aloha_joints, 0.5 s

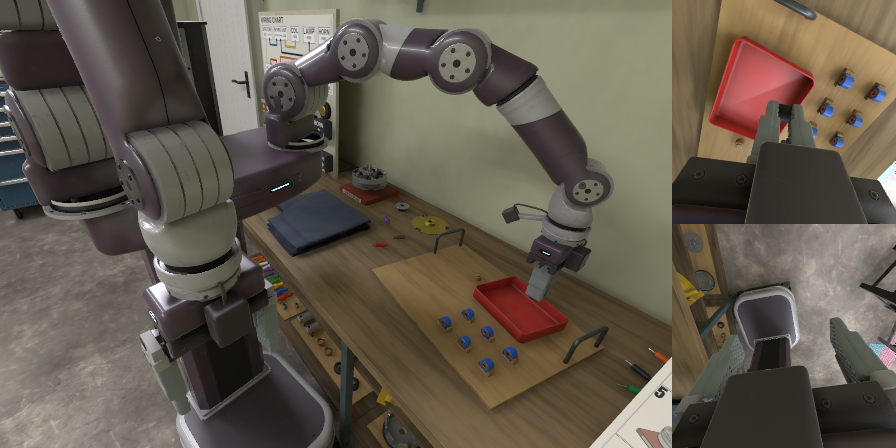R joints -3 14 26 114 0 25 3, 377 -171 236, 0 0 -100, 0 -100 0, 94. L joints 20 62 19 53 0 46 -28, 548 371 117, -1 0 -100, -13 -99 1, 14. Torso joints 796. Base. Camera 627 -252 555, -61 60 -51, 70 72 1
[0.357, 1.082, 0.327, 0.931, 0.002, 0.810, -0.490, 0.15, -0.057, 0.250, 0.462, 1.994, -0.001, 0.435, 0.057, 1.00, 0.796, 0.000, 0.000, 0.000]

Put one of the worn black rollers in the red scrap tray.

[0.347, 1.223, 0.306, 0.833, 0.000, 0.780, -0.664, 0.00, -0.056, 0.250, 0.462, 1.994, 0.000, 0.435, 0.057, 1.00, 0.796, 0.000, 0.000, 0.000]
